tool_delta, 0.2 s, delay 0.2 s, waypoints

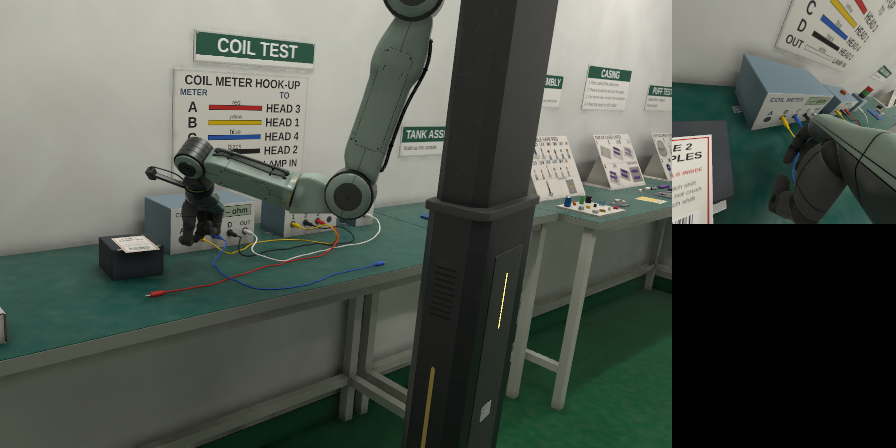R -308 446 1435, -12 99 -2, 17 4 98, 10, tips 22 35 129, 23 77 131, 8 52 89, -13 49 79. Base. Camera 510, 2 25 97, 100 -8 0

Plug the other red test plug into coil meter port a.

R493449503503501466501t500499500i500500500m500500500r500500500 B500500500
